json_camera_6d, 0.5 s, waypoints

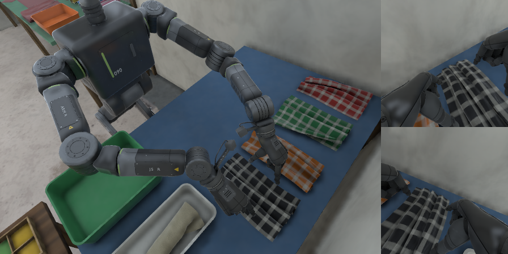R 156 233 671, 31 45 84, 62 57 -54, 69, tips 15 -11 123, 15 103 125, 6 43 74, -10 40 66, -22 39 60. L 254 150 720, -8 73 67, -65 -55 52, 68, tips 15 11 123, 15 -101 125, 6 -43 74, -10 -41 66, -22 -39 59. Base. Camera 740, -12 -61 -79
{"right": {"position": [0.156, 0.233, 0.671], "rotation": [0.721, -0.686, 0.095, 0.617, 0.575, -0.537], "gripper": 0.069, "thumb": [0.015, -0.011, 0.123], "index": [0.015, 0.103, 0.125], "middle": [0.006, 0.043, 0.074], "ring": [-0.010, 0.040, 0.066], "little": [-0.022, 0.039, 0.060]}, "left": {"position": [0.254, 0.150, 0.720], "rotation": [-0.752, 0.399, -0.525, -0.654, -0.549, 0.520], "gripper": 0.068, "thumb": [0.015, 0.011, 0.123], "index": [0.015, -0.101, 0.125], "middle": [0.006, -0.043, 0.074], "ring": [-0.010, -0.041, 0.066], "little": [-0.022, -0.039, 0.059]}, "base": [0.000, 0.000, 0.000]}

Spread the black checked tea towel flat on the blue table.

{"right": {"position": [0.158, 0.245, 0.686], "rotation": [0.721, -0.686, 0.097, 0.618, 0.574, -0.536], "gripper": 0.069, "thumb": [0.015, -0.011, 0.124], "index": [0.015, 0.104, 0.125], "middle": [0.006, 0.043, 0.075], "ring": [-0.010, 0.040, 0.066], "little": [-0.021, 0.039, 0.060]}, "left": {"position": [0.257, 0.161, 0.736], "rotation": [-0.752, 0.400, -0.524, -0.654, -0.546, 0.523], "gripper": 0.068, "thumb": [0.015, 0.011, 0.124], "index": [0.015, -0.103, 0.125], "middle": [0.006, -0.043, 0.074], "ring": [-0.010, -0.041, 0.065], "little": [-0.021, -0.039, 0.059]}, "base": [0.000, 0.000, 0.000]}
